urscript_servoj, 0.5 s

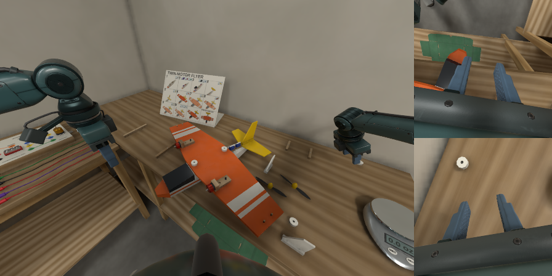R joints 99 56 -121 66 71 -77 -73, 522 -584 81, 0 -55 -83, -100 3 -2, 42. L joints 110 63 -96 117 103 -96 12, 390 268 210, 1 -1 -100, 67 74 0, 36. Torso joints 373. Base. Head 0 38. Camera 116 0 494, 79 0 -62, 0 -100 0
servoj([1.7340, 0.9813, -2.1196, 1.1461, 1.2371, -1.3410, -1.2715]) # right
rq_move(158) # right
servoj([1.9194, 1.1075, -1.6769, 2.0422, 1.8016, -1.6757, 0.2064]) # left
rq_move(172) # left
set_torso([0.373])
set_base([0.000, 0.000, 0.0000])
set_head([-0.0004, 0.6626])

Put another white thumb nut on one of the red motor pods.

servoj([1.6228, 1.0428, -2.1340, 0.9622, 1.0444, -0.8737, -1.6850]) # right
set_base([0.000, 0.000, -0.0001])
